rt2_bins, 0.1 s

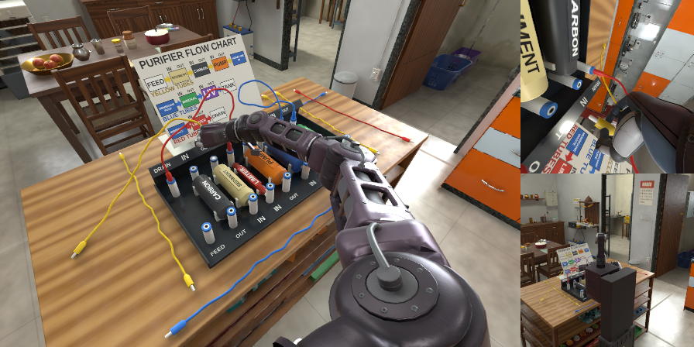R 670 -309 167, 90 -5 -43, 7 100 3, 3, tips 15 28 90, 15 49 92, 5 38 52, -8 36 47, -19 35 42. Base. Head -41 46. Camera 112 -56 616, 53 -45 -72, -65 -76 0

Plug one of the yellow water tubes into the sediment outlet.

0 129 125 120 131 128 126 255 128 128 128 128 128 128 128 128 128 128 128 128 128 128 128 128 128 128 128 128
